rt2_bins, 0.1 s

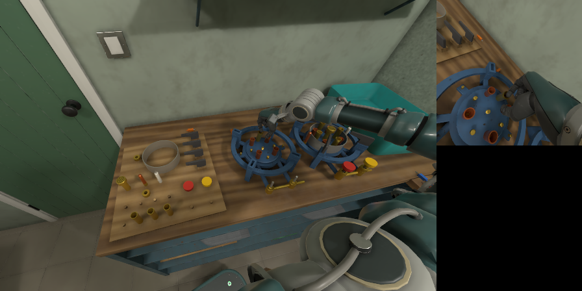R 461 -431 124, 4 -1 -100, 100 1 4, 11, tips 15 26 124, 16 60 122, 7 44 74, -10 41 66, -22 39 59. Base. Head -28 48. Camera 116 -39 584, 59 -31 -74, -47 -88 0

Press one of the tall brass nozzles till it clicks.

0 129 128 130 128 128 128 209 128 128 128 128 129 128 128 128 128 128 128 128 128 128 128 128 128 128 128 128
